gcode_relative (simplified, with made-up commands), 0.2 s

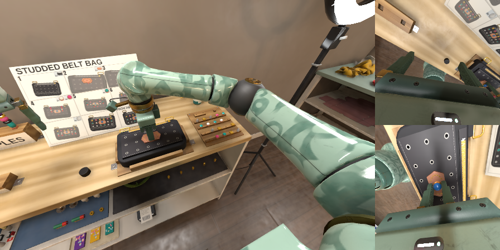R 535 -25 919, 0 1 -100, 100 0 0, 20. L 563 309 1020, 0 0 -100, 35 -94 0, 110. Base. Camera 184 -30 1282, 67 -27 -70, -37 -93 0

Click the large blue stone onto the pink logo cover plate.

T1 G91 G1 X0.5 Y-0.8 Z0.3 A-0.1 B0.3 C0.0 S10.3
